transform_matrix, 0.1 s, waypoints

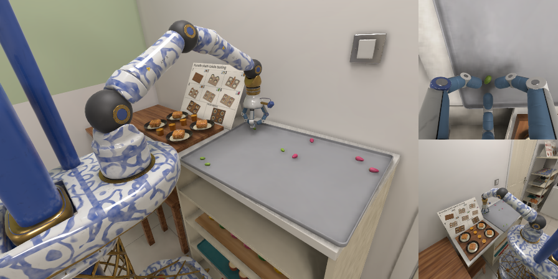R 646 11 25, 1 0 -100, -87 50 0, 26, tips 0 -21 133, 18 10 133, -18 10 132. Base. Camera -91 -594 460, 55 70 -46, 75 -65 -11
matrix: -0.501 -0.865 0.005 0.646 -0.865 0.501 0.000 0.011 -0.003 -0.005 -1.000 0.025; gripper: 0.026; thumb: 0.000 -0.021 0.133; index: 0.018 0.010 0.133; middle: -0.018 0.010 0.132
base: 0.000 0.000 0.000

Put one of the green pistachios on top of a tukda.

matrix: -0.511 -0.859 0.012 0.646 -0.859 0.511 0.001 0.011 -0.007 -0.010 -1.000 0.022; middle: -0.018 0.011 0.132
base: 0.000 0.001 0.000
